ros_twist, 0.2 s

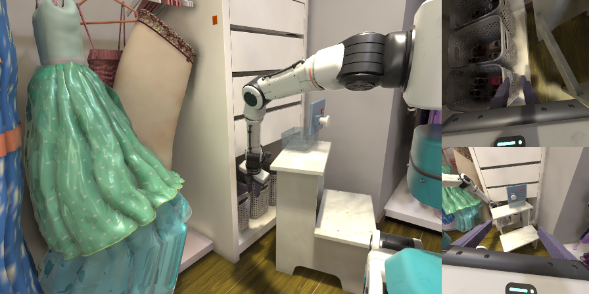R 411 -61 732, 23 89 -39, 92 -34 -22, 128. L 424 660 303, 43 22 -88, -12 -95 -30, 32. Camera -553 204 844, 81 52 -28, 52 -85 -5

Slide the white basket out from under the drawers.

right_twist: {linear: {x: 0.000, y: 0.000, z: 0.000}, angular: {x: 0.00, y: 0.00, z: 0.00}}
right_gripper: {position: 0.128}
left_twist: {linear: {x: 0.010, y: 0.043, z: 0.009}, angular: {x: 0.23, y: 0.15, z: -0.05}}
left_gripper: {position: 0.032}
